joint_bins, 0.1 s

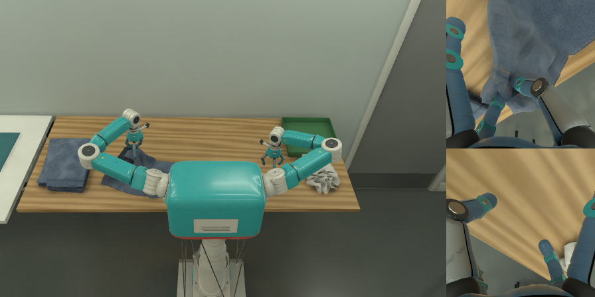R joints 77 84 -78 128 -86 78 -30, 356 -322 146, -2 0 -100, 0 -100 0, 70, tips 0 -42 123, 95 0 110, 0 42 123, -92 0 113. L joints 61 90 -48 112 -79 95 -52, 395 415 223, 0 0 -100, 0 -100 0, 2, tips 0 -6 120, 75 0 122, 0 -22 118, -76 0 122. Torso joints 455. Base. Camera -1010 53 1643, 70 -5 -71, -3 -100 4

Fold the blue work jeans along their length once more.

128 128 128 128 128 128 128 142 128 128 128 128 128 128 128 128 128 128 128 128 134 123 130 130 131 134 137 0 128 128 128 128 128 128 128 128 128 128 128 128 128 128 128 128
